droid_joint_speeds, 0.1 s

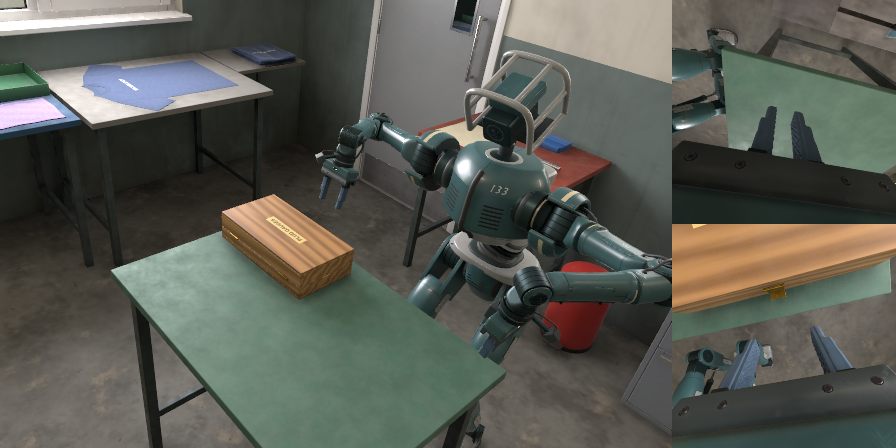R joints 106 111 -92 140 -91 89 -152, 280 -398 134, 27 0 -96, 1 -100 0, 64. L joints 117 66 -112 104 -69 83 -54, 434 301 151, 0 -21 -98, 100 2 -1, 20. Torso joints 319. Base. Camera 1329 676 988, -60 -60 -53, -74 66 10

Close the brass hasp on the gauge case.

[0.07, 0.01, 0.21, 0.02, 0.18, 0.17, 0.01, 0.10, 0.00, 0.01, 0.00, 0.01, 0.00, 0.00, 0.00, 0.82, 0.000, 0.000, 0.000, 0.00]
